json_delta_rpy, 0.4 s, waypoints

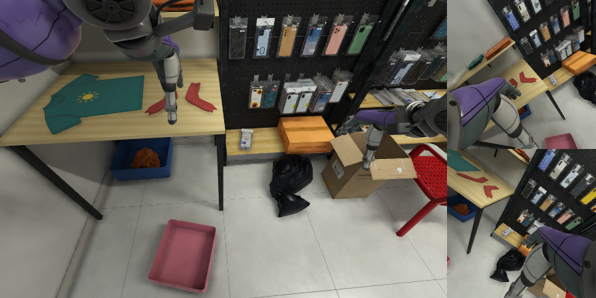R 455 -363 984, 0 0 -100, 100 0 0, 96, tips 15 -12 123, 21 106 124, 4 106 125, -13 107 122. L 481 59 1134, 0 0 -100, -100 0 0, 96, tips 15 12 123, 21 -106 124, 4 -106 125, -13 -107 122. Base. Head -5 48. Camera 151 -7 1346, 67 -6 -74, -9 -100 0

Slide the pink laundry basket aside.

{"right": {"position": {"x": 0.1, "y": 0.1, "z": 0.0}}, "left": {"position": {"x": 0.1, "y": 0.1, "z": 0.0}}, "base": {"forward": 8.3, "left": 8.3, "turn_left": 0.0}}
